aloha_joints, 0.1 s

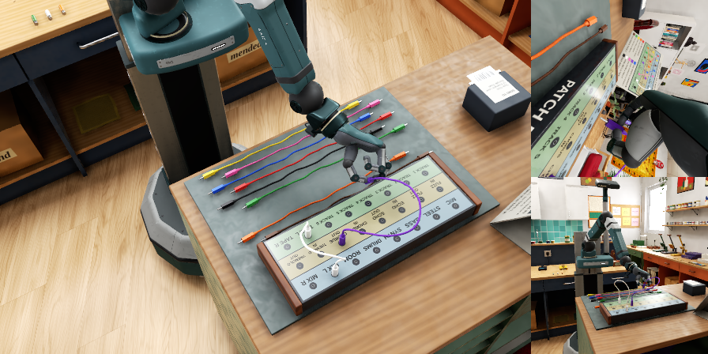R joints -26 44 107 -37 -70, 672 270 144, 82 -23 -52, 27 96 0, 1, tips 19 34 106, 19 56 108, 7 44 63. Torso joints 706. Base. Camera 1245 -136 1147, -56 16 -81, 38 92 -7
[-0.454, 0.765, 1.872, -0.640, -1.218, 0.01, 0.019, 0.034, 0.106, 0.019, 0.056, 0.108, 0.007, 0.044, 0.063, 0.706, 0.000, 0.000, 0.000]

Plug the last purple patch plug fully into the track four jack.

[-0.442, 0.881, 1.765, -0.651, -1.219, 0.00, 0.019, 0.044, 0.101, 0.021, 0.047, 0.102, 0.007, 0.044, 0.063, 0.706, 0.000, 0.000, 0.000]
